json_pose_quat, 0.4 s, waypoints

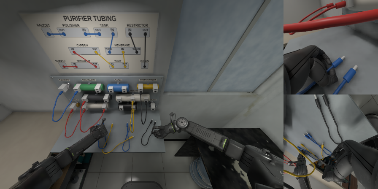R 422 -63 149, -3 100 8, -4 8 -100, 15, tips 14 20 91, 14 59 92, 5 36 62, -8 34 56, -18 33 50. L 514 361 -1, 49 0 -87, 1 -100 0, 5, tips 14 -26 90, 15 -51 92, 5 -36 63, -8 -34 55, -18 -33 50. Base. Head 0 44. Camera 136 0 746, 72 0 -69, 0 -100 0
{"right": {"position": [0.422, -0.063, 0.149], "rotation": [0.735, -0.677, 0.000, 0.025], "gripper": 0.015, "thumb": [0.014, 0.020, 0.091], "index": [0.014, 0.059, 0.092], "middle": [0.005, 0.036, 0.062], "ring": [-0.008, 0.034, 0.056], "little": [-0.018, 0.033, 0.050]}, "left": {"position": [0.514, 0.361, -0.001], "rotation": [0.001, 0.967, 0.003, 0.254], "gripper": 0.005, "thumb": [0.014, -0.026, 0.090], "index": [0.015, -0.051, 0.092], "middle": [0.005, -0.036, 0.063], "ring": [-0.008, -0.034, 0.055], "little": [-0.018, -0.033, 0.050]}, "base": [0.000, 0.000, 0.000], "head": [-0.001, 0.759]}

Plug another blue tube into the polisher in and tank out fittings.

{"right": {"ring": [-0.008, 0.034, 0.055], "little": [-0.018, 0.033, 0.049]}, "left": {"position": [0.513, 0.361, 0.000], "gripper": 0.000, "thumb": [0.014, -0.030, 0.091], "index": [0.016, -0.046, 0.091], "middle": [0.005, -0.036, 0.062], "ring": [-0.008, -0.034, 0.056], "little": [-0.017, -0.033, 0.050]}, "head": [-0.003, 0.760]}
